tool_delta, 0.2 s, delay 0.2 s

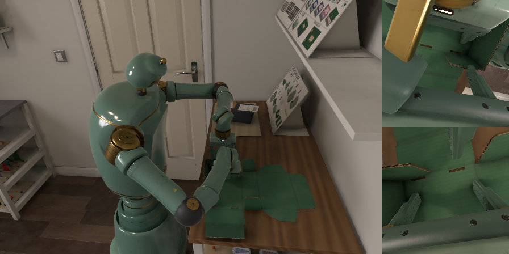R 106 827 956, 6 86 50, 99 0 -11, 100. L 91 760 1003, -2 100 1, -99 -2 11, 83. Base. Camera 845, -4 51 86, 100 7 0

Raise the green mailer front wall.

R498499479500493500452 L500489508503500500500 B500500500
